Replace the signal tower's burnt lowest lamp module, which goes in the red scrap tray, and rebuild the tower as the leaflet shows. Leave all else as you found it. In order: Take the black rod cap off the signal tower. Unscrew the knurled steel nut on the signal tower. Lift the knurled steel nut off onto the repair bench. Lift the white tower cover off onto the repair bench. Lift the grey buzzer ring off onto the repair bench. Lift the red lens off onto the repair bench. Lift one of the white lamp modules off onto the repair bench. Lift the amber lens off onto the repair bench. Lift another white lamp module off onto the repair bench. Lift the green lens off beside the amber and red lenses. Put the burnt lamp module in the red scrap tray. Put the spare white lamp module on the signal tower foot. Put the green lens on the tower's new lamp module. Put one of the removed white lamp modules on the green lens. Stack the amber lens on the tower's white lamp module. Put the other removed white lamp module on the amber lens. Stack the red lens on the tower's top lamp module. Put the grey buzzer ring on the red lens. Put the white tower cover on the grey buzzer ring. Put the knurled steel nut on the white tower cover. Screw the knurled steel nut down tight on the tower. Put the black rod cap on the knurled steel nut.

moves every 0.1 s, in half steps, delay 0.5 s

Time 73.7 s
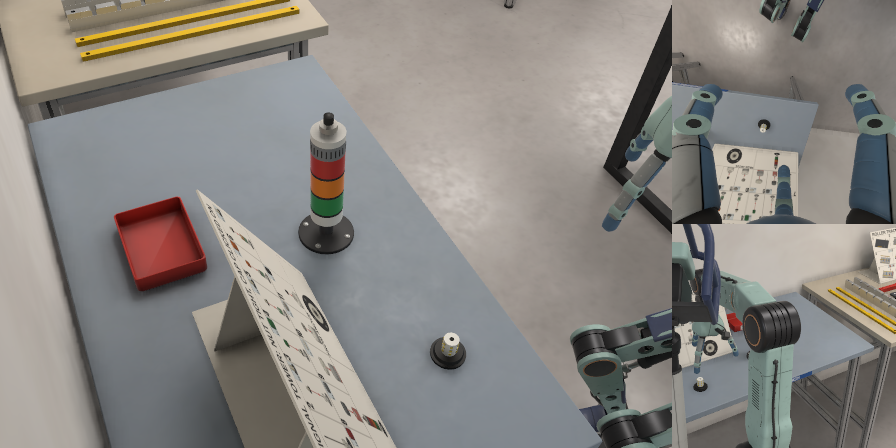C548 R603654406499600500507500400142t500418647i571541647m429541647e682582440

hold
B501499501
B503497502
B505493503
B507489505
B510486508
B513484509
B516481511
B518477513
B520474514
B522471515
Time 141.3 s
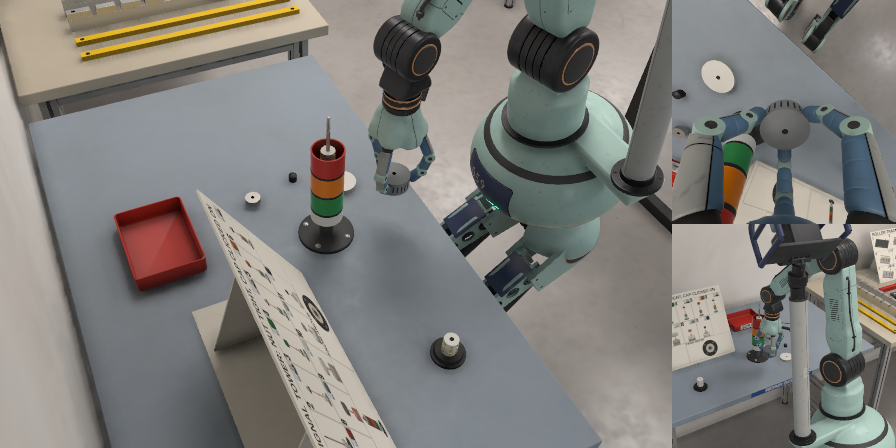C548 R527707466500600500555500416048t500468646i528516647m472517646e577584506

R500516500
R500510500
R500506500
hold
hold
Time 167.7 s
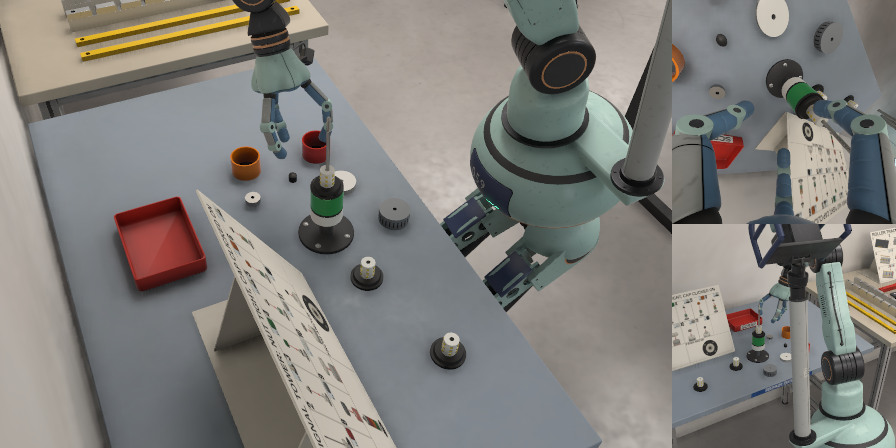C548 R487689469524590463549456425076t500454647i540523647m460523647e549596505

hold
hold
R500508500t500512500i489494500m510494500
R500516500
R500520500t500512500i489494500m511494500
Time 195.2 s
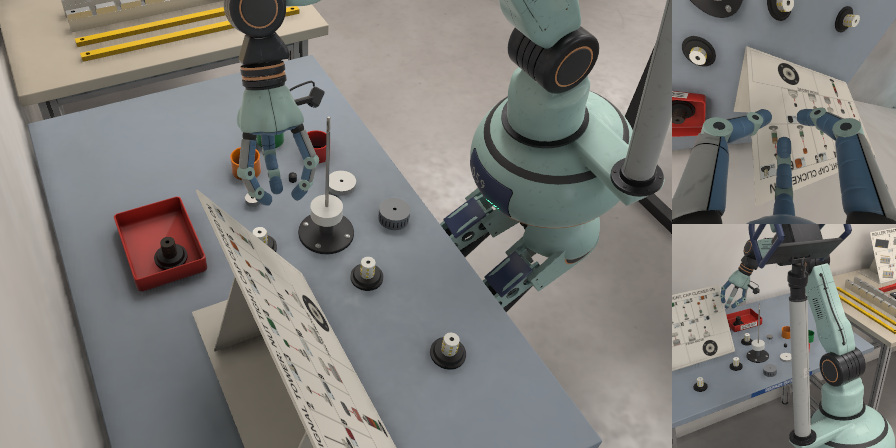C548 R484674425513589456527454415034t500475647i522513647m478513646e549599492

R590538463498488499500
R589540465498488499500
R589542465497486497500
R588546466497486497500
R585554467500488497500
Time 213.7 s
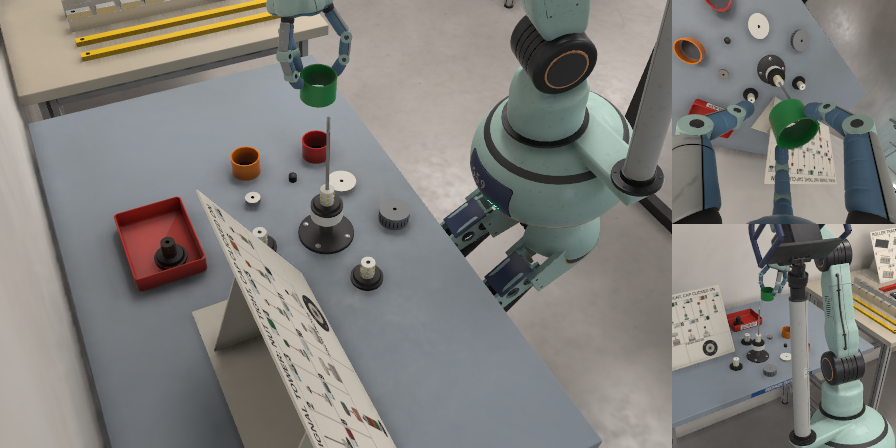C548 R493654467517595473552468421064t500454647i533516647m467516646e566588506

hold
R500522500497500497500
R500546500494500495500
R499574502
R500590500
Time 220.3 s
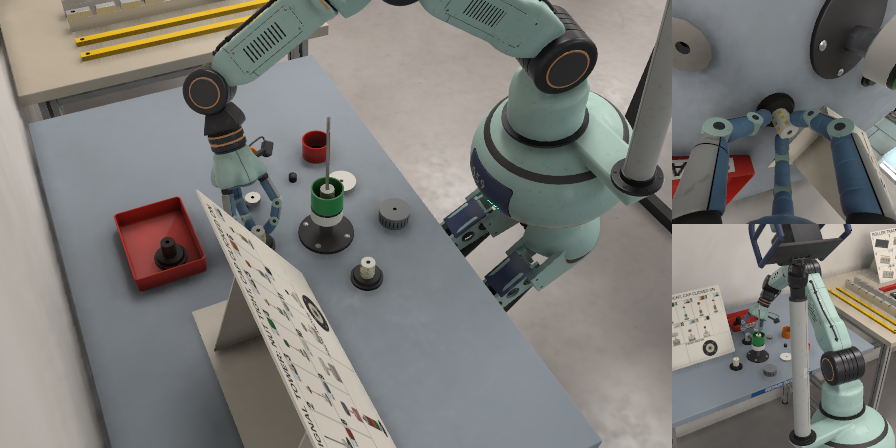C548 R469723449527587458547450428025t500475647i517507645m483507645e523623495

R502426501
R506406502
R513392503
R517394504
R522392505
R525392508
R526394509
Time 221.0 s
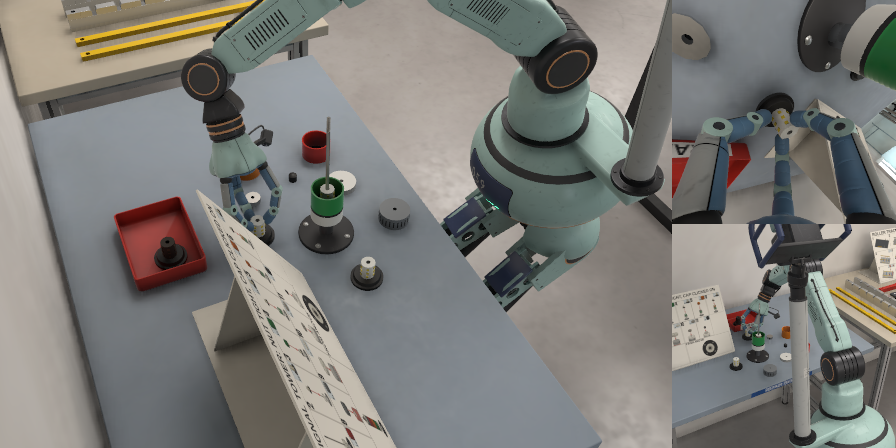C548 R469714450527587458547450428025t500475647i517507645m483507645e526619495

R526394509
R529396509
R536400509
R551412514
R563430518
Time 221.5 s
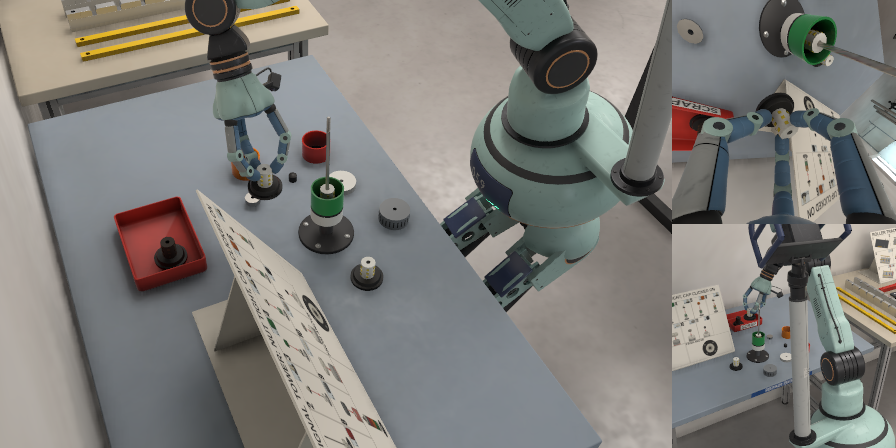C548 R473688451526587458547450427025t500475647i517507645m483507645e537606498

R570460522
R566490521
R544510513
R523516506
R506512502
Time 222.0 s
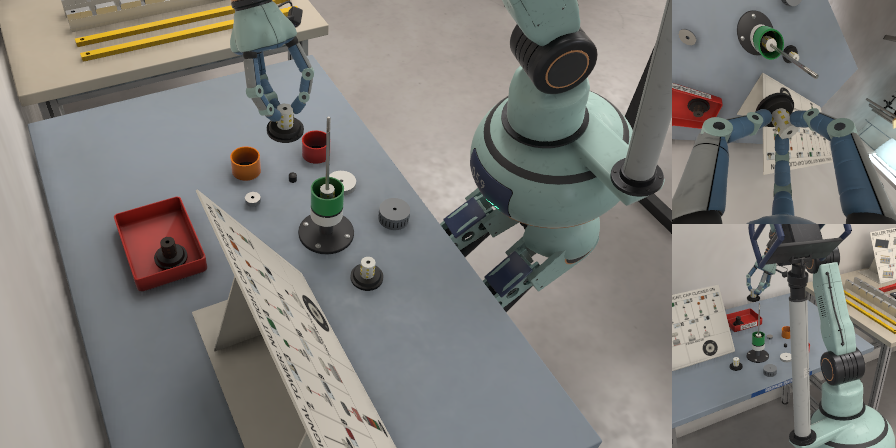C548 R484658454526587458547450427025t500475647i517507645m483507645e551596502

hold
hold
hold
R500502500
R500502500497498497500
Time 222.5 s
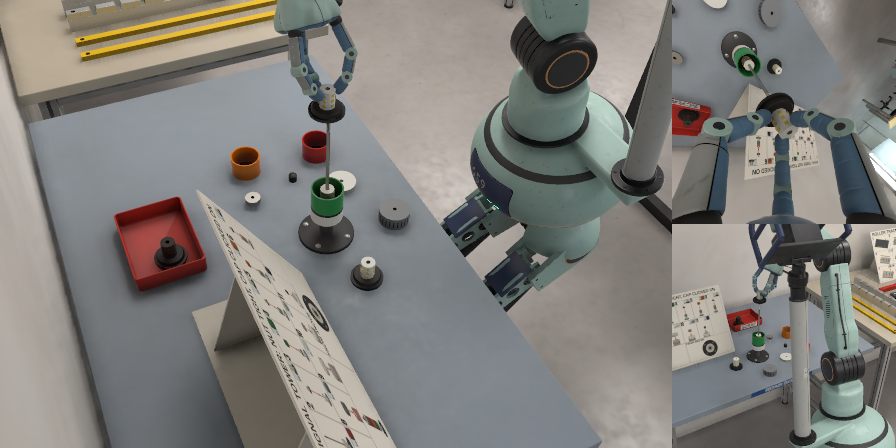C548 R498655458527587458547450427025t500475647i517507645m483507645e564588505

R500504500
R498508499498500499500
R500512500
R500512500
R500510500
R500510500
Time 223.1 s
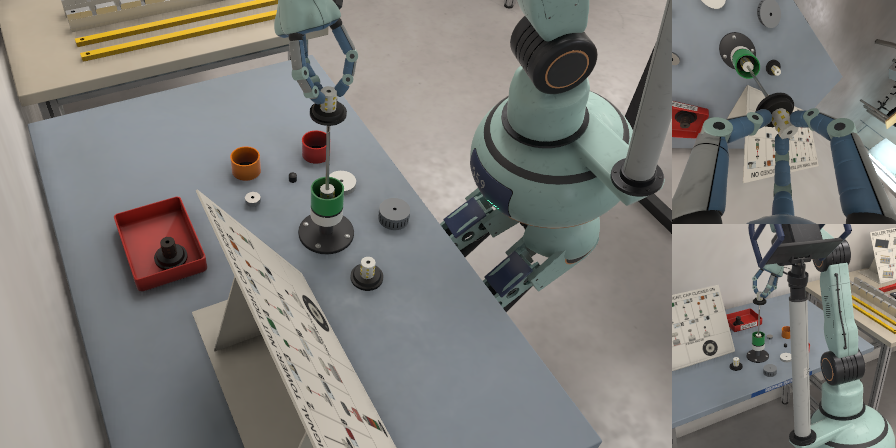C548 R498655458528586457547449428025t500475647i517507645m483507645e563589505

R500510500
R500512500
R500512500
R500510500
R500510500
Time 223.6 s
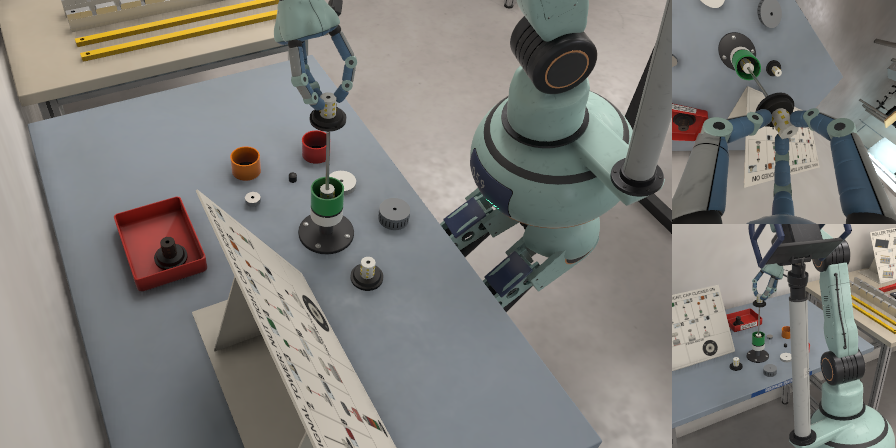C548 R498658458529586457547448429025t500475647i517507645m483507645e562589505

R500510500
R500510500
R500510500
R500512500
R500512500
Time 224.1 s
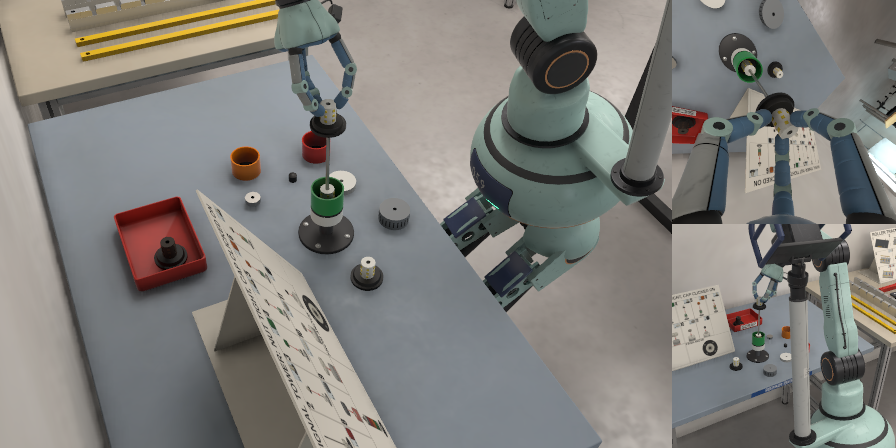C548 R498661458528586457547448429025t500475647i517507645m483507645e562589505

R500510500
R500510500
R500512500
R500512500
R500508500
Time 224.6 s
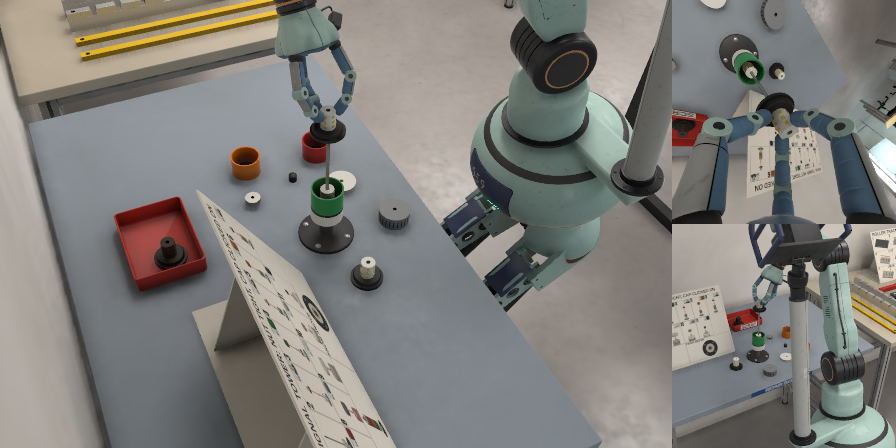C548 R498664458528586457547448429025t500475647i517507645m483507645e561589505

hold
hold
hold
R500522500
R500548500
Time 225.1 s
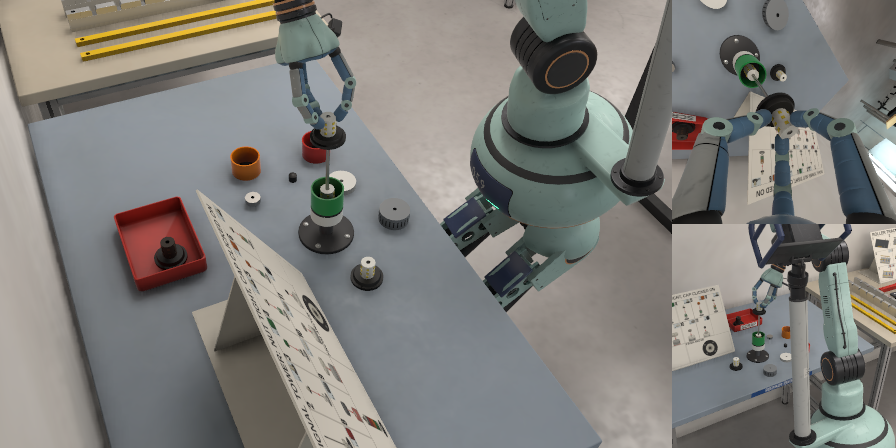C548 R498667458528586457547448429025t500475647i517507645m483507645e561590505

R500574500
R500590500
R499584502
R500566503
R502546501
R502530501
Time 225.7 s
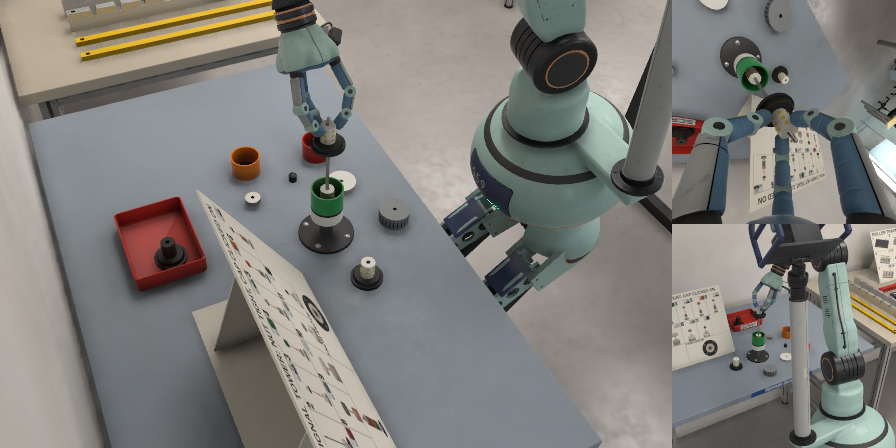C548 R498673458529586457547448429025t500475647i517507645m483507645e559591504

R500516500
R500510500
R500506500
hold
hold
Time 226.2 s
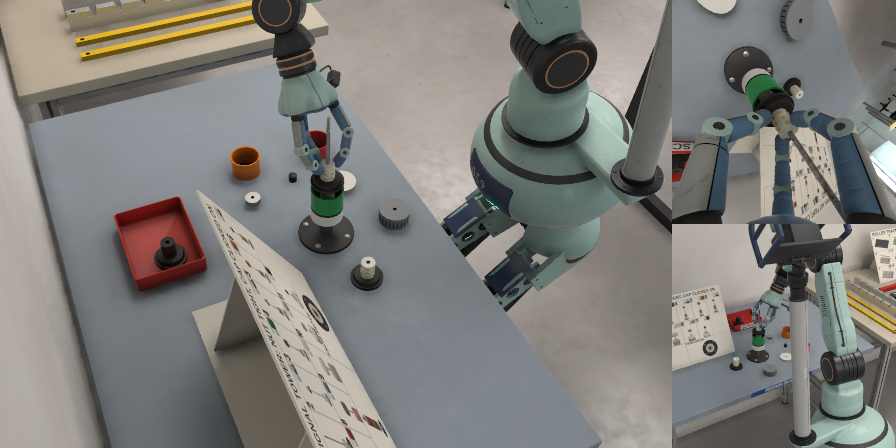C548 R498691458529585457547448429025t500475647i517507645m483507645e552594503

Ri491499497m509499497
Ri497500499m503500499
Rt500499500i501501500m499501500
R500498500t500496500i503502500m497502500
R499482502t500494500i504502500m496503500
R493468505t500484500i517511500m483511500
R474470525t500482500i521514501m479514501
R452480548i517512501m483512501
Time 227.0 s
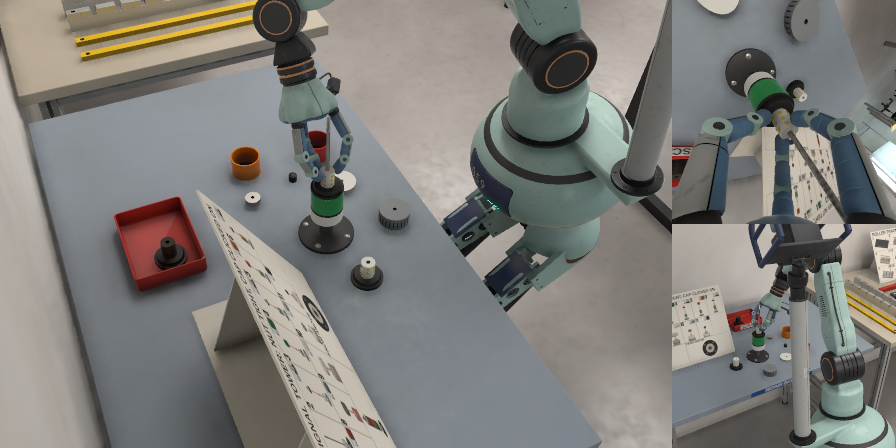C548 R498695458528586457547448429026t500475647i517507645m483507645e551595502

R436500564503500500500
R430518572504500501500i503503500
R429530573508500506500
R429536573511500509500
R431536570514500509500
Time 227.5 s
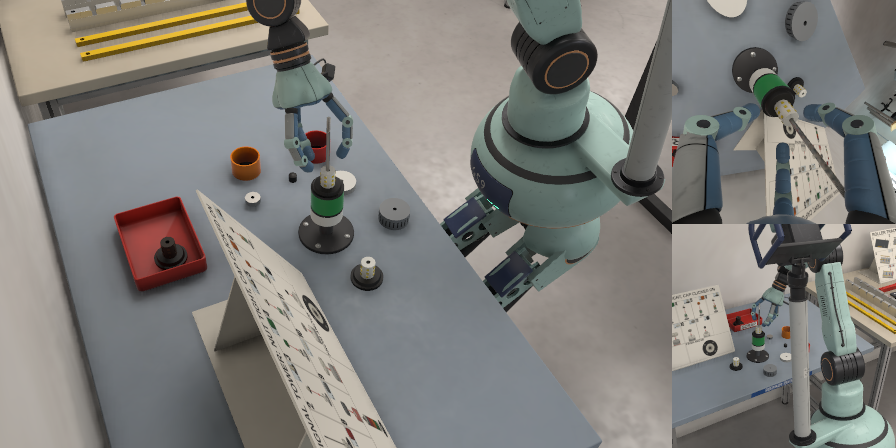C548 R494689462528586457547448429064t500458647i534518646m466518646e552595503

R431540570515500510500
R432542569515500510500
R436544564514500509500
R447548555509502508500
R457548542
